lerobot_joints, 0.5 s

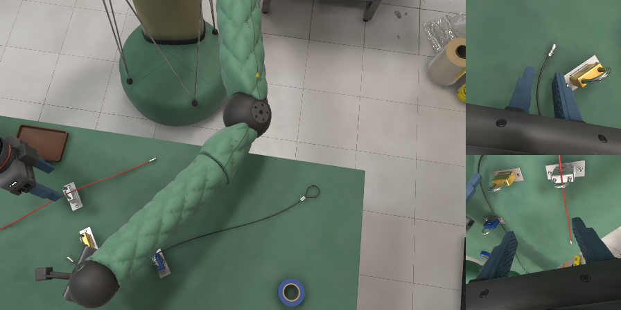R joints 73 43 -56 108 -92 89 121, 777 -133 158, 15 40 -90, -85 -42 -32, 70. L joints 73 9 -56 60 84 -94 117, 956 -89 44, -16 -44 -88, -94 33 0, 24. Torso joints 557. Camera 986 255 1034, -30 1 -96, 0 100 1
{"right_j1.pos": 72.8, "right_j2.pos": 43.3, "right_j3.pos": -56.2, "right_j4.pos": 108.3, "right_j5.pos": -92.2, "right_j6.pos": 89.2, "right_j7.pos": 121.5, "right_grip.pos": 64, "left_j1.pos": 72.6, "left_j2.pos": 9.3, "left_j3.pos": -55.9, "left_j4.pos": 60.5, "left_j5.pos": 84.1, "left_j6.pos": -94.4, "left_j7.pos": 116.6, "left_grip.pos": 22, "t1.pos": 557.4}

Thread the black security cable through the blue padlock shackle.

{"right_j1.pos": 72.8, "right_j2.pos": 43.3, "right_j3.pos": -56.2, "right_j4.pos": 108.3, "right_j5.pos": -92.2, "right_j6.pos": 89.2, "right_j7.pos": 121.5, "right_grip.pos": 64, "left_j1.pos": 71.0, "left_j2.pos": 9.3, "left_j3.pos": -56.2, "left_j4.pos": 59.8, "left_j5.pos": 83.0, "left_j6.pos": -93.1, "left_j7.pos": 115.1, "left_grip.pos": 22, "t1.pos": 557.5}
